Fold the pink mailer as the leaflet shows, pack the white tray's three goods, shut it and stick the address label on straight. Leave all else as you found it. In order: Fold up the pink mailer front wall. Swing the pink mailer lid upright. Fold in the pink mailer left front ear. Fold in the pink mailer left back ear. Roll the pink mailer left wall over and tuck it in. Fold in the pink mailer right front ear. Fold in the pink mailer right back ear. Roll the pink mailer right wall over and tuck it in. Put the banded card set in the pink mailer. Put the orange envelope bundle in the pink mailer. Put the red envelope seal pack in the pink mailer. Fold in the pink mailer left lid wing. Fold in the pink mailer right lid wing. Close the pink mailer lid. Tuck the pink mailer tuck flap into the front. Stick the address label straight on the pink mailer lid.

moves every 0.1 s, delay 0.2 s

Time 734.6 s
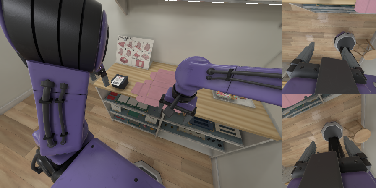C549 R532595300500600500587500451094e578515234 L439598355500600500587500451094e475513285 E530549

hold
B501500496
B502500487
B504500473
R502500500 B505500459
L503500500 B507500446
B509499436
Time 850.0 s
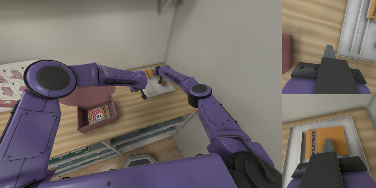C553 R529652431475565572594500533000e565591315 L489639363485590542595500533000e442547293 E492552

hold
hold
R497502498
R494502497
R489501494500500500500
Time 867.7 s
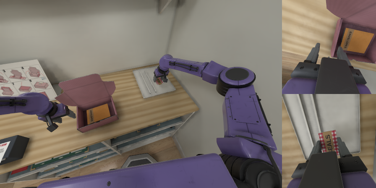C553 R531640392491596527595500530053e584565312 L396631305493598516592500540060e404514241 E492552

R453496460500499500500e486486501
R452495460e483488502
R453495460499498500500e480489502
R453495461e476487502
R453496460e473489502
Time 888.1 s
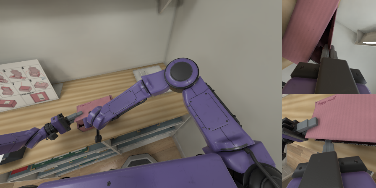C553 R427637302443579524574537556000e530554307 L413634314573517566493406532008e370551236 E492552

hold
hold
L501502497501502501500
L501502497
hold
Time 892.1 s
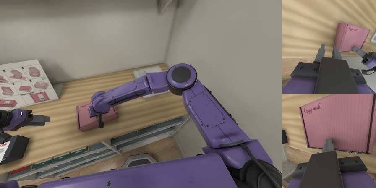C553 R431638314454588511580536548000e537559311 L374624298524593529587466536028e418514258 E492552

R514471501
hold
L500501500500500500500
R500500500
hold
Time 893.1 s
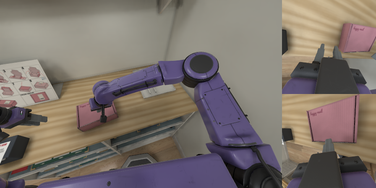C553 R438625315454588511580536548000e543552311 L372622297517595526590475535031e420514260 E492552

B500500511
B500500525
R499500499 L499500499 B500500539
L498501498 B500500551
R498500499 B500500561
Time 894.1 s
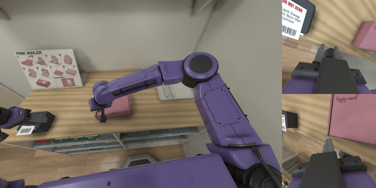C553 R438625314454588511580536548000e543552311 L372622297517595526590475535031e420514259 E492552

B500500576
B500500571
B500500563
L501500500 B500500553
B500500541
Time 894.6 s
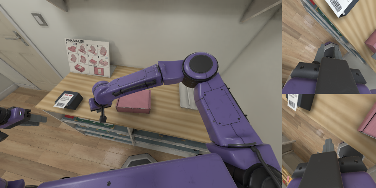C553 R438625314454588511580536548000e543552311 L372622297517595526590474535031e420514259 E492552

L502500501 B500500528
B500500515
R502500501 L502499502
hold
hold
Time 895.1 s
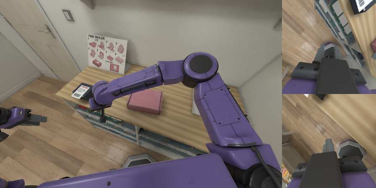C553 R438625314454588511580536548000e543552311 L372622297517595526590474535031e421514260 E492552

L500500500
hold
hold
hold
hold
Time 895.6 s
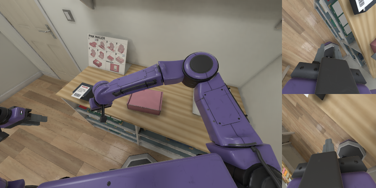C553 R438625315454588511580536548000e543552311 L372622297517595526590474535031e421514260 E492552

L499501498499499501500
L496503495497497502500e501501501
L491505490494494504500e501501503
L486507486491491506500e502502504
L481509480488488509500e503502507
L475510476487486513500e505504508
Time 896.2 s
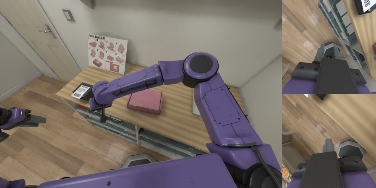C553 R438625315454588511580536548000e543552311 L370624295513597522589479540031e421514260 E492552

L469509473486483516500e506504510
L464506472487481520500e507506512
L459501472488481524500e508506513
L455497474491481528500e510507515
L453491480495483530500e510508516
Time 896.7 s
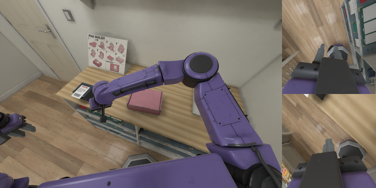C553 R438625315454588511580536548000e543552311 L357627283487599502577509563031e422515264 E492552

L453487488500485531500e511510517
L455482498505489532500e511510517
L460481509511493530500e512512517
L468481520516498526500
L479485530520502521500e513514518
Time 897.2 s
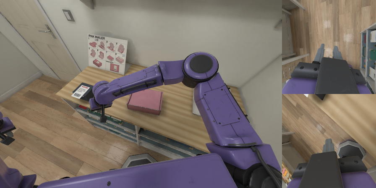C553 R438625315454588511580536548000e543552311 L336623277445583491548540578031e426519270 E492552

L490490537524506514500e513514518
L504498544526509505500e512515518
L517509553529512494500e506514515
L529519564531516484500e495513512
L538524571533518476500e483511507
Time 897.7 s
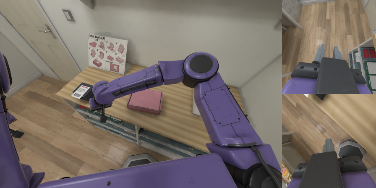C553 R438625315454588511580536548000e543552311 L330618292428566521545522587031e431525278 E492552

L545522570533518471500e476509504
L550517563531516467500e474508502
L553511554528515465500e474508501
L554505543524513463500e475509500
L551500534520512464500e476508499
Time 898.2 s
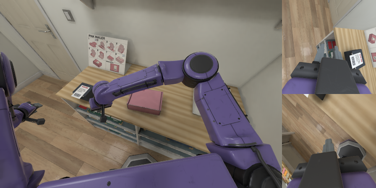C553 R438625315454588511580536548000e544552311 L348627322466565568560460569031e426530281 E492552

L546496526516511465500e478508499
L540494519513509467500e480508499
L534492513510508470500e483507499
L528491509508506474500e486506498
L523491506506505479500e488505498
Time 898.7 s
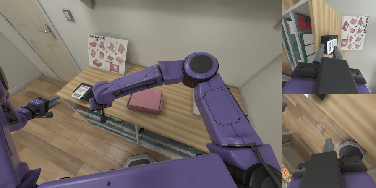C553 R438625315454588511580536548000e543552311 L369627336510550586534417544031e416533281 E492552

L517493504504504484500e491504499
L510495502503503489500e493503499
L505497501
L502499500
hold
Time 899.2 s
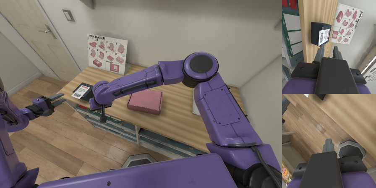C553 R438625315454588511580536548000e543552311 L377624338528538588512407536031e412535281 E492552

hold
hold
L502516505506501497500
L505532510512502495500
L505543514517502494500
L504540515517501494500
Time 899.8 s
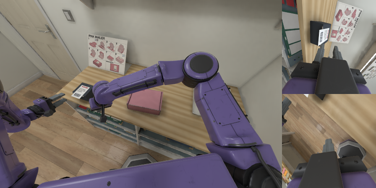C553 R438625315454588511580536548000e543552311 L378626339530534589511406532031e409537281 E492552

L505529517512500496500
L508517520506500498500
L511507524
L511503525
L507501517
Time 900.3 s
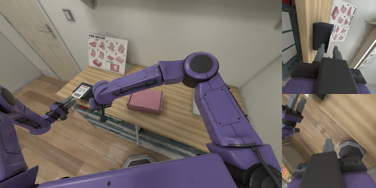C553 R438625315454588511580536548000e544552311 L381640347533514593504401513031e396556282 E492552

L502500508
L500500501
hold
hold
L500500500500500500469
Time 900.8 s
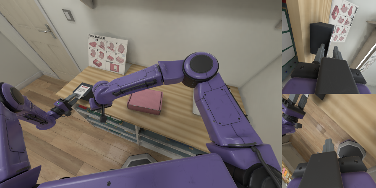C553 R438625315454588511580536548000e544552311 L383641353533514593505401513031e398558285 E492552

hold
hold
hold
hold
hold
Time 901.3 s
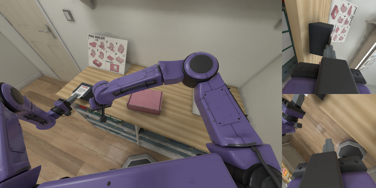C553 R438625315454588511580536548000e543552311 L383640353533514593504401513000e398558285 E492552

R521499507498505499500 L499487496
R543497513497509499500e537489502 L499472493
R560495518496512499500e551486501 L504461490
R564494516495513498500e554490499 L515463490
R563495517495513498500e553490495 L531475492500499501500
R561496518494513497500e553494493 L544489494
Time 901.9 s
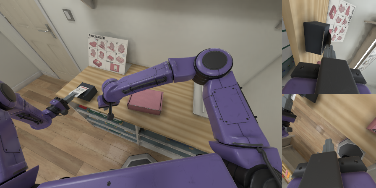C553 R450624318456589513584536540000e555548311 L383633351533514593504401513000e400550283 E492552

R560496519495513497500e552497490 L555497495500499500500
R561496518495513497500 L561499495500499500500
R563496517495513498500 L564499494500499500500
R563495517495513498500e550501480 L564498494500498500500
R562495518495513498500e548505479 L563499494
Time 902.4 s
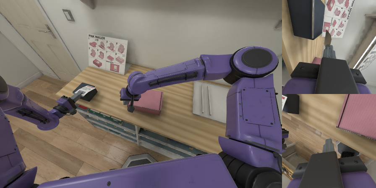C553 R480622327462591514592536517000e583546306 L406626347531515594505401514000e411538282 E492552

R561496518495513497500e545507477 L563499495500499500500
R561496518495513497500e542510476 L562500495500499500500
R562496517495513497500 L563500494
R562496517495513497500 L563499494500499500500e528499506
R558496516495512498500 L563499494500499500500e529500506
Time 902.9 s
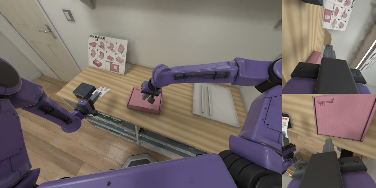C553 R505620335466593514594534498000e600548298 L432626346529515595505401514000e420535284 E492552

R540497511496509498500 L562499494500498500500e529502506
R520499506 L562499494e528504506
L562499494500499499500e528505506
L561499495500499499500
L562499494
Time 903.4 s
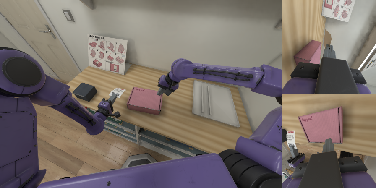C553 R526619340471595513593532481000e612553289 L460626343526515595505401514000e432535286 E492552

L563499494500499500500
L564499494500499500500e524514506
L563499494500498500500e517521510
L563499494e508530514
L558499494500499500500e506534515
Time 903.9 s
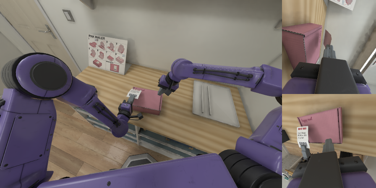C553 R527619341471595513593531481000e612553289 L489625341524514596504401514000e445539289 E492552

L540500496e502526511
Le502513505
hold
L499499500
hold
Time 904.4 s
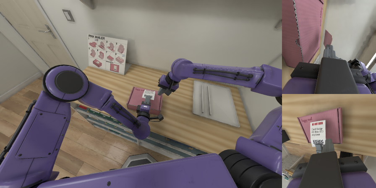C553 R527619341471595513593531481000e612553289 L511625339522515596504401514000e448551294 E492552

hold
hold
R491504512499500500500 L499512498500499500500e501513504
R482509524498500501500 L497522497e502525507
R475513533497499501500 L497529498500499500500e498533510
